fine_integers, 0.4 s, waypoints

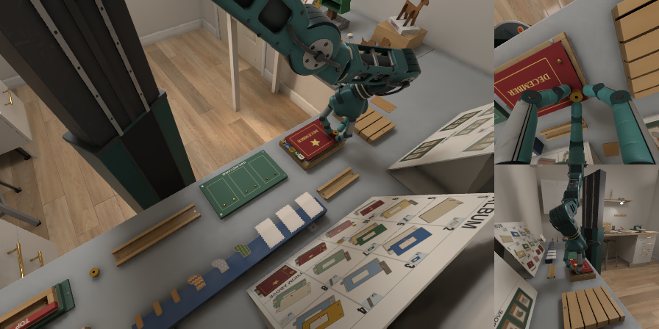R 365 337 58, 0 0 -100, 99 15 0, 24, tips 0 -20 153, 18 10 153, -18 10 153. Base. Camera 367 -233 607, -28 50 -82, 88 47 -1
36510,33695,5816,-20463,-23799,55,2428,0,-2022,15266,1784,1030,15277,-1776,1025,15290,0,0,0

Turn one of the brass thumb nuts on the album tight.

36521,33670,5844,-20522,-23762,43,1370,0,-1498,15264,1284,730,15277,-1276,725,15290,11,0,-1
